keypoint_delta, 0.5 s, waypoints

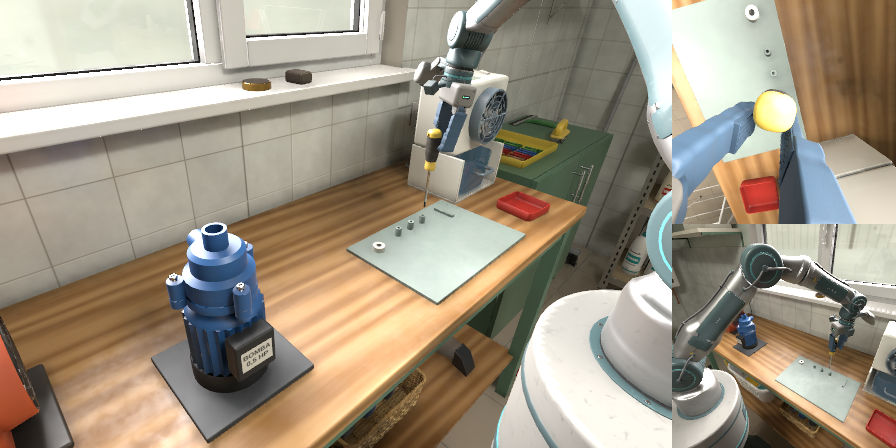R 260 315 947, -12 99 -2, -21 -1 98, 30. Base. Camera 539, 2 50 86, 100 -3 0

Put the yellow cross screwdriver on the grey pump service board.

R503510504494499530506500472 B500500500
